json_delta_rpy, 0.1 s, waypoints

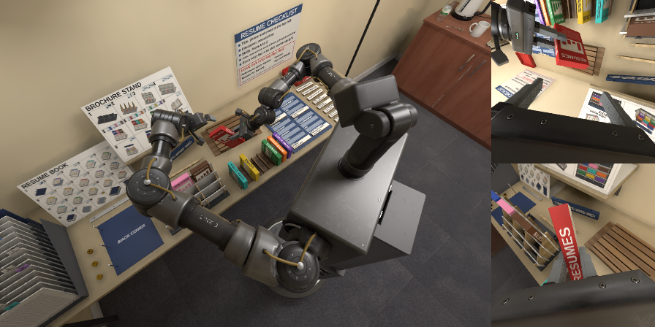R 545 -162 287, 63 34 -70, 51 -86 4, 24. L 622 -62 418, 11 -60 -79, 61 67 -43, 110. Base. Camera 120 348 1184, 28 -40 -87, -85 -53 -3

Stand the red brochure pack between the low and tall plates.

{"right": {"position": {"x": 45.7, "y": 24.9, "z": 46.2}, "rotation": {"roll": 8.8, "pitch": -16.6, "yaw": 18.1}, "grip": 0.00}, "left": {"position": {"x": -0.3, "y": 1.2, "z": -0.1}, "rotation": {"roll": -0.2, "pitch": -0.3, "yaw": 0.2}}, "base": {"forward": 0.0, "left": 0.0, "turn_left": -0.1}}
